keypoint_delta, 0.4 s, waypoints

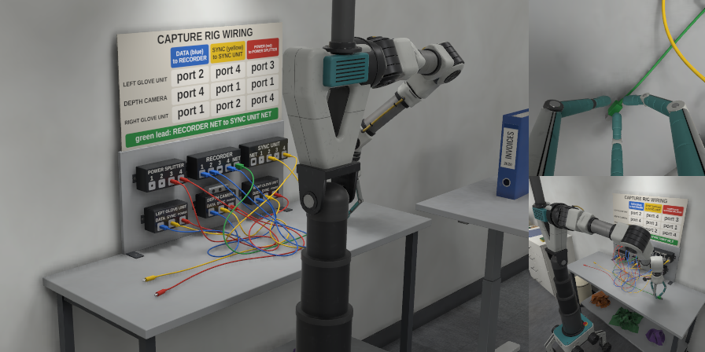R 252 812 2533, -12 98 13, -85 -17 50, 22, tips 0 -17 199, 15 9 199, -15 9 200. Base. Camera 843, 0 26 97, 100 -1 0

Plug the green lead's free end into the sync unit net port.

R501504500504500496497499501t500500500i500500500m500500499 B500500500
